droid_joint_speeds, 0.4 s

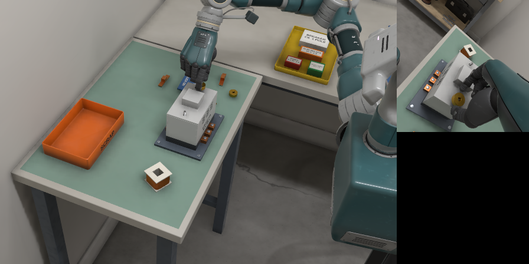R joints 128 73 -119 100 133 -77 -61, 453 -272 132, 0 0 -100, 12 99 0, 18, tips 16 24 124, 15 69 125, 7 45 69, -10 41 61, -22 41 55. Torso joints 527. Base. Camera 294 740 977, 11 -70 -71, -97 -22 7

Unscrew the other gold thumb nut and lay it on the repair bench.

[0.19, 0.36, 0.05, 0.69, -1.26, 0.44, 2.37, 0.81, 0.000, 0.000, 0.000, 0.000, 0.003, -0.002, -0.002, -0.001, 0.004, 0.000, 0.000, 0.005, -0.001, 0.001, 0.002, 0.000, 0.000, 0.000, 0.000]
